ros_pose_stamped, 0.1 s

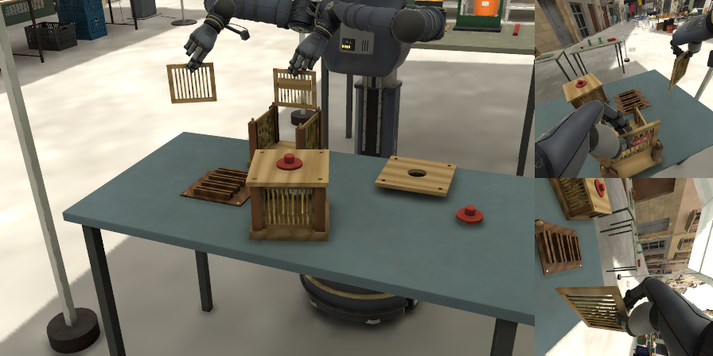R 556 -376 319, 39 -50 -77, 84 53 9, 1, tips 15 38 124, 24 53 126, 7 55 125, -10 42 58, -21 41 53. L 366 -112 282, 4 -45 -89, -100 -8 0, 3, tips 15 -37 125, 24 -55 125, 6 -54 126, -10 -42 58, -22 -41 53. Base. Camera 1951 721 783, -77 -46 -44, -50 87 -5
right_pose: {position: {x: 0.5556, y: -0.3760, z: 0.3195}, orientation: {x: 0.468, y: 0.816, z: -0.127, w: 0.314}}
right_gripper: {position: 0.0010}
right_thumb: {thumb_x: 0.0146, thumb_y: 0.0376, thumb_z: 0.1244}
right_index: {index_x: 0.0237, index_y: 0.0526, index_z: 0.1255}
right_middle: {middle_x: 0.0065, middle_y: 0.0547, middle_z: 0.1251}
right_ring: {ring_x: -0.0101, ring_y: 0.0422, ring_z: 0.0579}
right_little: {little_x: -0.0215, little_y: 0.0412, little_z: 0.0527}
left_pose: {position: {x: 0.3663, y: -0.1120, z: 0.2821}, orientation: {x: 0.716, y: -0.658, z: 0.172, w: 0.158}}
left_gripper: {position: 0.0026}
left_thumb: {thumb_x: 0.0148, thumb_y: -0.0368, thumb_z: 0.1245}
left_index: {index_x: 0.0238, index_y: -0.0546, index_z: 0.1254}
left_middle: {middle_x: 0.0065, middle_y: -0.0540, middle_z: 0.1257}
left_ring: {ring_x: -0.0096, ring_y: -0.0415, ring_z: 0.0580}
left_little: {little_x: -0.0216, little_y: -0.0406, little_z: 0.0532}
base: {forward: 0.0000, left: 0.0000, turn_left: 0.000}

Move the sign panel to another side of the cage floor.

right_pose: {position: {x: 0.5554, y: -0.3759, z: 0.3197}, orientation: {x: 0.467, y: 0.816, z: -0.128, w: 0.314}}
right_gripper: {position: 0.0003}
right_thumb: {thumb_x: 0.0150, thumb_y: 0.0445, thumb_z: 0.1224}
right_index: {index_x: 0.0232, index_y: 0.0501, index_z: 0.1243}
right_middle: {middle_x: 0.0061, middle_y: 0.0515, middle_z: 0.1238}
right_ring: {ring_x: -0.0102, ring_y: 0.0424, ring_z: 0.0576}
right_little: {little_x: -0.0211, little_y: 0.0412, little_z: 0.0527}
left_pose: {position: {x: 0.3664, y: -0.1122, z: 0.2749}, orientation: {x: 0.716, y: -0.658, z: 0.172, w: 0.158}}
left_gripper: {position: 0.0000}
left_thumb: {thumb_x: 0.0150, thumb_y: -0.0426, thumb_z: 0.1229}
left_index: {index_x: 0.0235, index_y: -0.0519, index_z: 0.1239}
left_middle: {middle_x: 0.0059, middle_y: -0.0498, middle_z: 0.1233}
left_ring: {ring_x: -0.0096, ring_y: -0.0416, ring_z: 0.0578}
left_little: {little_x: -0.0213, little_y: -0.0406, little_z: 0.0532}
